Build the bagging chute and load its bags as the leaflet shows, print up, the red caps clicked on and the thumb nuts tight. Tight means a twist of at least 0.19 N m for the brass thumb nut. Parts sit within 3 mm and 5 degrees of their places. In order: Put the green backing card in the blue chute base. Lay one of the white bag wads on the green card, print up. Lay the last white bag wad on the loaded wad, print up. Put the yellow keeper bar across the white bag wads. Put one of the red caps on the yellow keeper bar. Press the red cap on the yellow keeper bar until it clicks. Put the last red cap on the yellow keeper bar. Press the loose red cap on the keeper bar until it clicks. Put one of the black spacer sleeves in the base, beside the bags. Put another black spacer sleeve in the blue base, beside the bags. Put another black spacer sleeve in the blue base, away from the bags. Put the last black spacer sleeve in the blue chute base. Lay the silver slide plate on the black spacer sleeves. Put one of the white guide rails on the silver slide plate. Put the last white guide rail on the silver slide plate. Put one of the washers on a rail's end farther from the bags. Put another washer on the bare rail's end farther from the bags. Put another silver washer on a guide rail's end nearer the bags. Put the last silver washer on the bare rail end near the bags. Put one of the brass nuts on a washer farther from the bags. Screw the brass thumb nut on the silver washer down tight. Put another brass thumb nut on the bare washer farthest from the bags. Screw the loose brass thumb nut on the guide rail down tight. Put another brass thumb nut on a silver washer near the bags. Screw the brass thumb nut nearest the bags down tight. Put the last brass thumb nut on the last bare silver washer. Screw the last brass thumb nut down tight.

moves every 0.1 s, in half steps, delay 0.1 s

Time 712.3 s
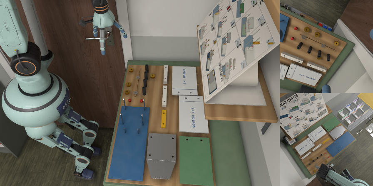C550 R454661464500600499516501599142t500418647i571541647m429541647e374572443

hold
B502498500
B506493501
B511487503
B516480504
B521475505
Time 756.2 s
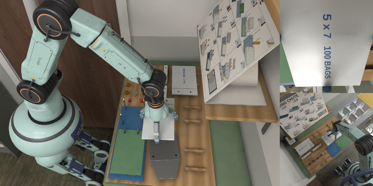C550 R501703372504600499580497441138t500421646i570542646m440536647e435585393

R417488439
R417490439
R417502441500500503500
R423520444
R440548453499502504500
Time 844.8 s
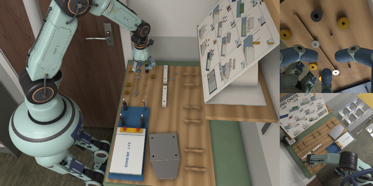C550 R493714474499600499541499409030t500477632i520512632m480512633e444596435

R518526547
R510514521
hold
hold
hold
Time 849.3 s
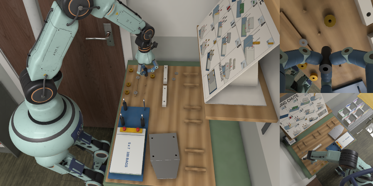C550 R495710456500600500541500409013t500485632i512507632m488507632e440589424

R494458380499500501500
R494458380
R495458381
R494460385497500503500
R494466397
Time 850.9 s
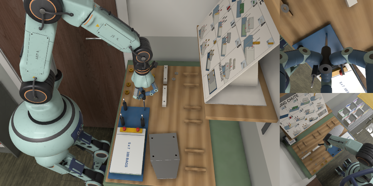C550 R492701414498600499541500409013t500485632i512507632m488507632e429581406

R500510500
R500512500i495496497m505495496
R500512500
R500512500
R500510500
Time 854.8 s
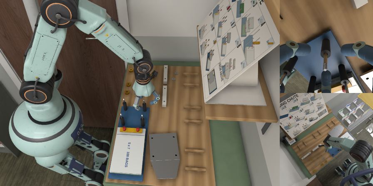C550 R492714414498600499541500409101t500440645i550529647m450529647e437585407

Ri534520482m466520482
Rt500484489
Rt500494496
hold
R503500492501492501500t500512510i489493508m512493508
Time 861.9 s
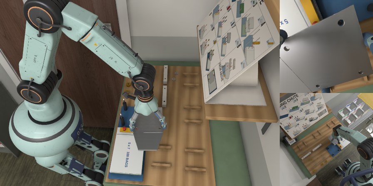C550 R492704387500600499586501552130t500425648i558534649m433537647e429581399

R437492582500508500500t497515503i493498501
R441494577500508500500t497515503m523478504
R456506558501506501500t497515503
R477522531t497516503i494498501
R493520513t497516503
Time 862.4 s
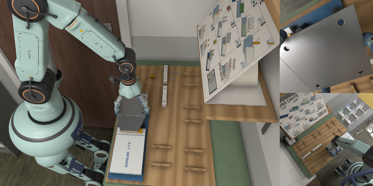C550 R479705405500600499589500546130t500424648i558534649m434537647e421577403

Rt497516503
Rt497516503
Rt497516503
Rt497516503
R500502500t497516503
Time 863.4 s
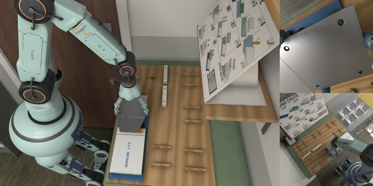C550 R479709405499600499589501546130t500425648i558534649m434537647e424579404

R500510500t497516503
R500510500t497516503
R499508499t497516503i495498501
R499508499t497516503
R500510500t497516503
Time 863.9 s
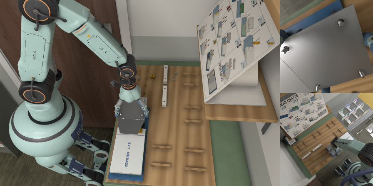C550 R478712405500600499589501546130t500424648i558534649m434537647e426580404

R500510500t497516503
R500508500t497516503
R500508500t497516503
R500510500t497516503
R500510500t497516503
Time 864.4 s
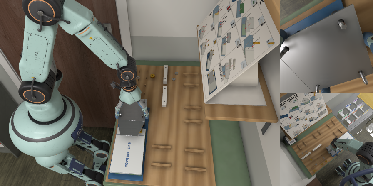C550 R479715405500600499589501546130t500424648i559534649m434537647e429581404

R500508500t497516503
Rt497516503i494498501m523478504
Rt497516503
Rt497516503
Rt497516503
R500502500t498511503i496499501m517486504
Rt499503501i499500500m505496502
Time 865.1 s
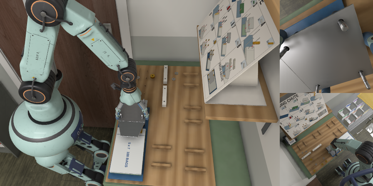C550 R479716405500600499589501546130t500424648i559534649m434537647e430582404

R499500499500500500500t500499500i501501500m499500500
Rt500497500i503502500m497501500
R500500500t500495500i505503501m496502500
Rt500495499i507504499m496502499
Rt500497499i507503498
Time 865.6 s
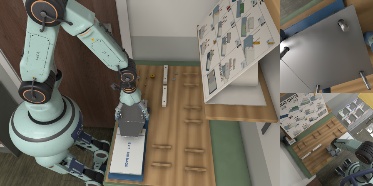C550 R479717405500600499589501546141t500419648i564537649m430540647e430581404

Rt500500499i505502498m500501500
Rm501500501
R500498500i503501499
Ri502501499
hold
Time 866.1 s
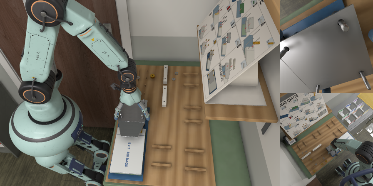C550 R479716405500600499589501546142t500419646i570540647m429541647e430581404

R500498500
R500492500
R500484500
R500480500
R500482500
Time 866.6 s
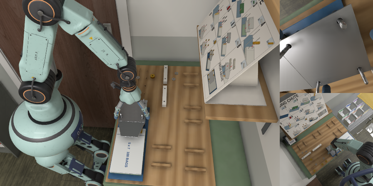C550 R479713405500600499589501546142t500419646i571541647m429541647e428580404

R500486500
R500490500
hold
hold
R500496500
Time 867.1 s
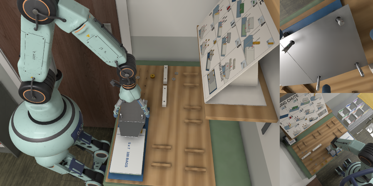C550 R479711405500600499589501546142t500419646i571541647m429541647e426579404

R500482500
R500466500
R500460500
R500464500
R500480500
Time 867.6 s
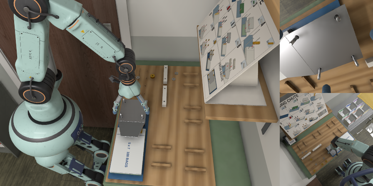C550 R479703405500600499589501546142t500419646i571541647m429541647e419577404

hold
hold
hold
hold
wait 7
R511502509500504500500t500505500i495497500m505497499
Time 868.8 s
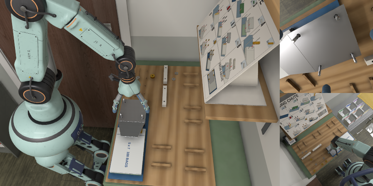C550 R479702405500600499589501546142t500419646i571541647m429541647e419577403

R524506519500510500500t500513500i490494500m510494500
R531510523500512500500i490494500m509495499
R531510523501512499500t500510500i491495500m509495500
R531510523501512499500t500506500i490495500m509495500
R530510524500512500500t500505500i490495500m510494500
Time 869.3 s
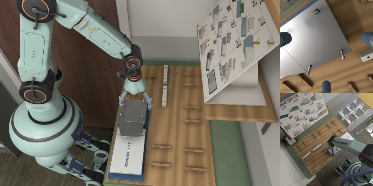C550 R486705410500600499593501536116t500434647i557533647m443533647e426580405

R532510524500512500500t500505500i491495500m510494500
R531510523501514499500t500506500i491494500m510494500
R530510524501514499500t500507500i490494500m510494500
R530508524501512499500t500508500i490494500m510494500
R531510523500512500500t500508500i490494496m510494495
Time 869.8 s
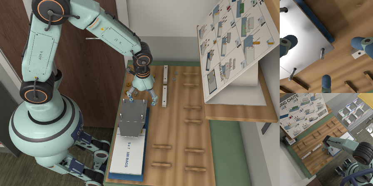C550 R495707417500600499597500525086t500444647i542524647m458524647e434583408

R531510523500512500500t500509500i490494491m510494491
R531510523500514500500t500508500i489494487m511494487
R531510523501514499500t500511495i490494489m510494490
R531510523501512499500t500512491i496498494m503498494
R530510521500512500500t500512489i497498498m503498498
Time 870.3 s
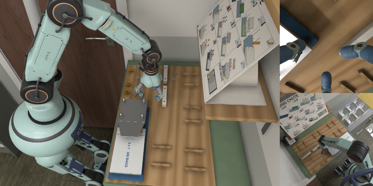C550 R503710423500600499599500512052t500460642i527515633m474515633e441588411

R531510523500512500500t500512490i498499499m502499499
R530510524501512499500t500507498i496498498m505498498
R530510524501512499500t500497504i498499500m502499500
R531510523500512500500t500498500
R530514521500512500500t500501496m499500501
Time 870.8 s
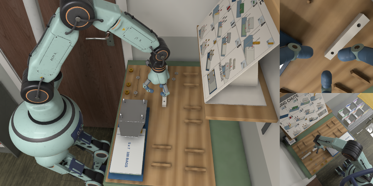C550 R512713430499600499600501501043t500467638i524514632m476514632e448593414

R528518520501512499500t500505495
R524522519500510497500
R520528517499508499500i495497498m505497498
R517532514500508500500t500501500i501500500m500501500
R513536507i501501500m499501500
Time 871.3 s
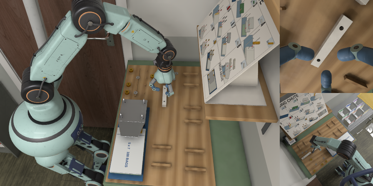C550 R518720434500600499600500491037t500471633i522513632m478513632e455600417

R506536503
R503532503501502499500
R501518501
R500506500500500500500
hold
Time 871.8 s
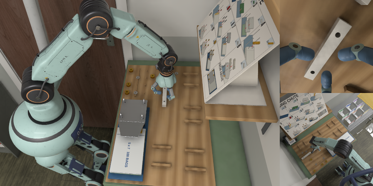C550 R519726435500600500599500490040t500472633i524514632m476514632e458604418

R500500500
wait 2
R500502500
R500506500
R500510500
R500512500
R500512500
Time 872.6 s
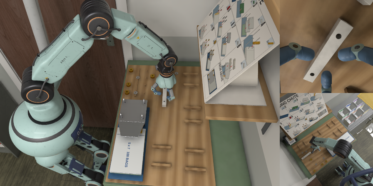C550 R519728435500600500600500490040t500472633i524514632m476514632e459605418

R500510500
R500510500
R500512500
R500510500
R500506500
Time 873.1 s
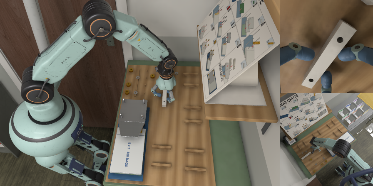C550 R519731435500600500600500490040t500472633i524514632m476514632e460606419

hold
hold
Rt500506500i496498501m504498501
hold
Ri496497500m504497500
Rt500503500i495497500m505497500
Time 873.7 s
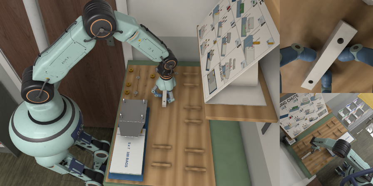C550 R519731435500600500600500490033t500477633i521513633m479513633e460606419

Rt500503500i495497500m505497500
Rt500498500i500499500
Ri501500499m505497499
Rm503498499
Rt500503499i495497498m502498498
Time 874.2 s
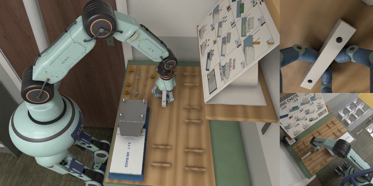C550 R519731435500600500600500490027t500475633i519511633m484510633e460606419

Rt500505498i494497498m502498498
Ri495497498
R500496500t500504498
R500492500
R500490500i499497499m502497498
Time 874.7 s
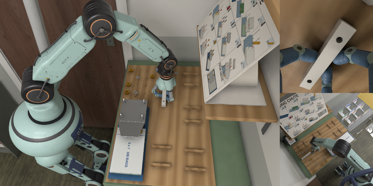C550 R519731435500600500600500490023t500477633i515510632m485510632e460606419

R500492500
hold
hold
R499482499
R496460493
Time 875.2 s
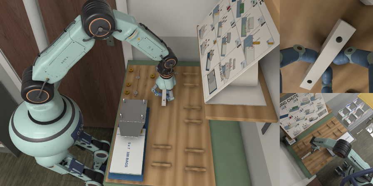C550 R519729435500600500600500490023t500477633i515510632m486510632e459605418

R483438480m501497499
R469426463
R454428442
R441442426
R433452417
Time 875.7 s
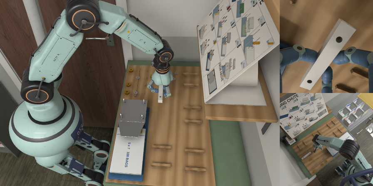C550 R511712425500600500600500490023t500477633i515510632m485510632e444590411

R433460417
R436466420
R444474432500502500500
R462494453
R482514476
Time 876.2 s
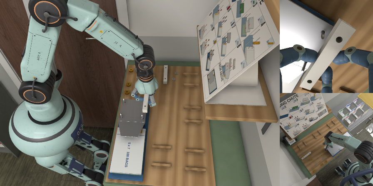C550 R494703405501600501599499489023t500477633i515510632m485510632e429581403

R494516491
hold
R500502500
hold
hold
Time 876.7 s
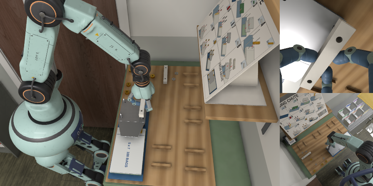C550 R492705403501600500599499489023t500477633i515510632m485510632e430581403

R500504500
R500508500
R500512500
R500512500
R500512500
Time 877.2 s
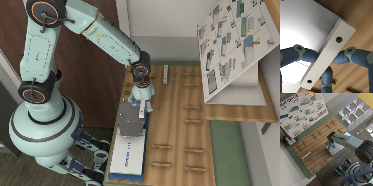C550 R493707403501600500599499489023t500477633i515510632m485510632e432582403

R500510500
R500510500
R500512500
R500512500
R500510500
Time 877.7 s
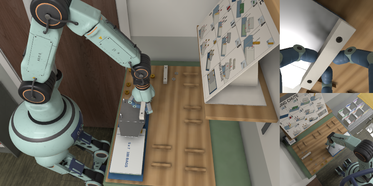C550 R493711403501600500599499489023t500477633i515510632m485510632e434583403

R500510500
R500512500
R500512500
R500510500
R500510500i500497499m500497499
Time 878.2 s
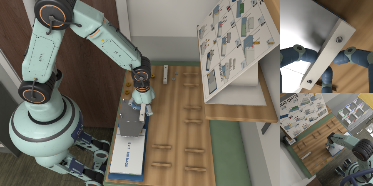C550 R493714403500600500599500489023t500477633i515510632m485510632e436585403

R500508500t500501500i500499500m500499500
Rt500499500i501500500m499500500
Rt500497500i503502500m497502500
Rt500495500i504503500m496503500
Ri504502500m496502500
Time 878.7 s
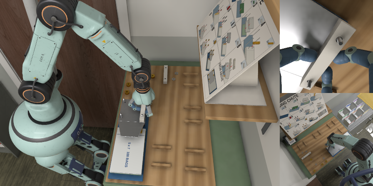C550 R493715403501600500599499489027t500475633i517511632m484511632e437585403

Rt500499500i504502500m495502500
Rt500501500i503501501
hold
Rt500501500i502500501
Rm499500500
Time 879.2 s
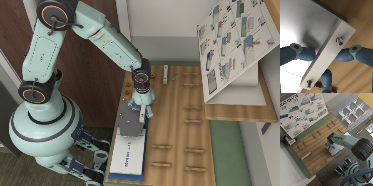C550 R493715403501600500599499489036t500474633i522513633m478513632e437585403

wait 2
R500478500t500498500i502501500m498501500
R501454504
R511446528
R522456557
R538486587
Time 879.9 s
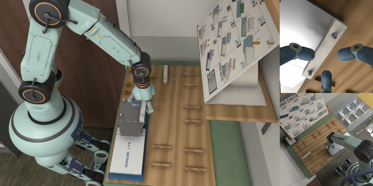C550 R494706407501600500599499489040t500472633i524514633m476514632e432582405

R546518606
R549536612
R547540611500498500500
R546540612
R547540614
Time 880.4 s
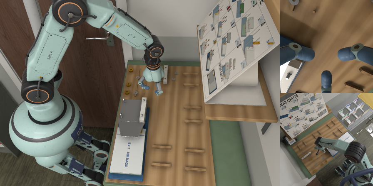C550 R507712435500600499599500490040t500472633i524514633m476514632e446593418

R549542615
R549542612
R544538605
R540536595
R529530570
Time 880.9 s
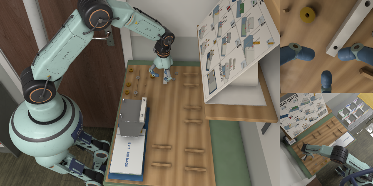C550 R519722465500600499599500490040t500472633i524514633m476514632e458610434

R518524544
R510512518500500500500
hold
R500500500
hold
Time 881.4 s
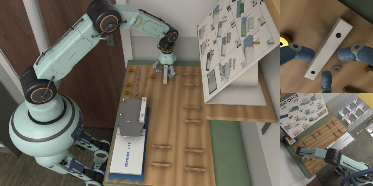C550 R523726473500600499599500490040t500472633i524514633m476514632e461615438

hold
R500504500
R500510500
R501512499
R501512499503500500500
R500512500
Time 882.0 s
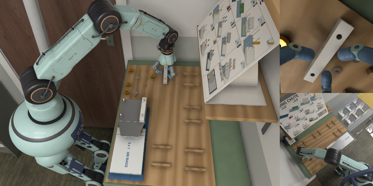C550 R523728473500600499599500490040t500472633i524514633m476514632e461616438

R500512500500500500500
R499512501
R499510501
R500508500
hold
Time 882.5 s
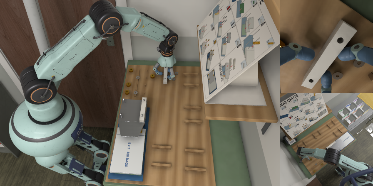C550 R523731474500600499599500490040t500472633i524514633m476514632e462618438

hold
Rt500506500i495498500m504498500
hold
Rt500506500i495497500m504498500
Rt500503500i496497500m504497500
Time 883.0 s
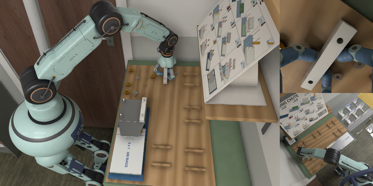C550 R523732473500600499599500490031t500477633i520512633m479512632e462618438

Rt500498500i496497500m504497500
Ri500500499m504497500
Ri501500499m504497500
Rm504497500
Rt500503499i497498499m501499499
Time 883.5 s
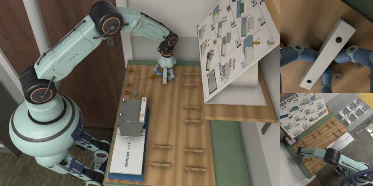C550 R523732473500600499599500490027t500475633i519511632m484509633e462618438

Rt500504498i495497498m502499498
R500498500t500504498
R500496500t500504499m502498498
R500492500
R500492500
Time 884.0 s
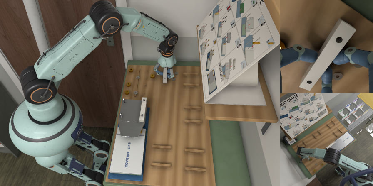C550 R523731473500600499599500490023t500477633i515510631m485510632e462617438

R500492500i499497500m501497499
hold
hold
hold
R497476497
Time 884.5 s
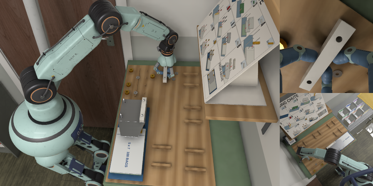C550 R523730473500600499599500490023t500477633i515510632m485509632e462617438

R492450489
R472432463
R450428435
R431442413501500501500
R422462400501500501500
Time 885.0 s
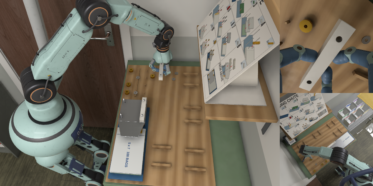C550 R513714461500600500599500490023t500477633i515510632m485509632e451599428

R419474395
R417476393
R416478392500500503500
R416478392
R416478392501500501500
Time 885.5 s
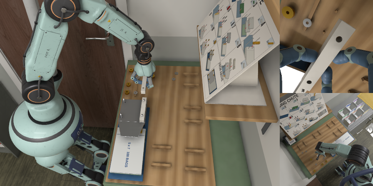C550 R490707432500600502600500490023t500477633i515510632m485509632e432583412

R416478395
R420480399
R427484406
R448502433
R472520463
